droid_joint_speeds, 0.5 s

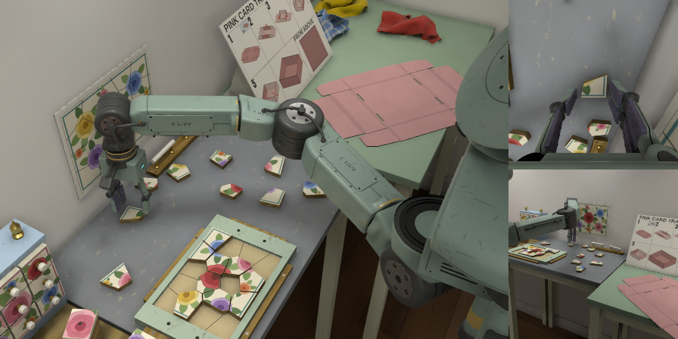R joints 33 100 -88 67 -81 96 -67, 856 12 44, 0 0 -100, 98 20 0, 54. Torso joints 569. Base. Camera 176 680 976, 36 -65 -67, -88 -48 -1

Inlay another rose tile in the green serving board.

[0.00, -0.04, -0.03, 0.01, -0.03, -0.04, 0.00, 0.55, 0.000, 0.000, 0.000, 0.000]
